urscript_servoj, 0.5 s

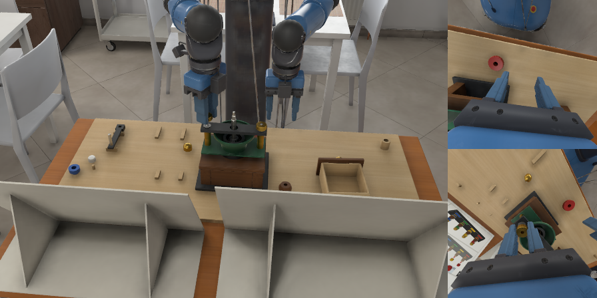R joints -18 20 89 0 -108 -41, 525 -68 186, 0 0 -100, -86 51 0, 23. L joints -19 -6 105 0 -99 19, 381 112 100, 0 0 -100, 0 100 0, 55. Torso joints 830. Base. Camera 1393 53 787, -78 -7 -63, -9 100 0
servoj([-0.3195, 0.3405, 1.5495, 0.0001, -1.8935, -0.7204]) # right
rq_move(192) # right
servoj([-0.3308, -0.1063, 1.8362, 0.0006, -1.7295, 0.3330]) # left
rq_move(105) # left
set_torso([0.830])
set_base([0.000, 0.000, 0.0000])

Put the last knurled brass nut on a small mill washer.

servoj([-0.3196, 0.3356, 1.5187, -0.0015, -1.8606, -0.7207]) # right
rq_move(255) # right
set_base([0.000, 0.000, 0.0003])
